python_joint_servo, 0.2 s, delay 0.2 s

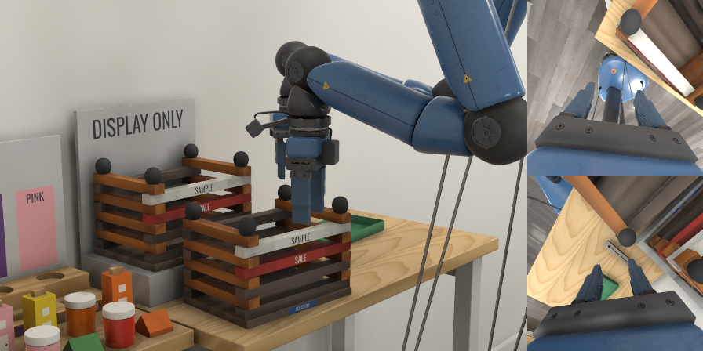R joints -26 15 95 0 -111 64, 472 -21 1004, -1 0 -100, 62 79 -1, 46. L joints 4 -32 140 0 -108 -161, 232 228 1008, 0 0 -100, 40 -92 0, 70. Torso joints 830. Base. Camera -595 1233 1323, 66 -72 -19, -74 -68 -1
right.servo_j([-0.457, 0.259, 1.661, 0.005, -1.930, 1.123])
right.gripper.move(0.046)
left.servo_j([0.074, -0.556, 2.448, -0.002, -1.893, -2.803])
left.gripper.move(0.070)
torso.move(0.830)
base.move(0.000, 0.000, 0.000)

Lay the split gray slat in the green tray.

right.servo_j([-0.375, 0.341, 1.255, 0.004, -1.597, 0.427])
left.servo_j([0.074, -0.560, 2.446, 0.000, -1.889, -2.802])
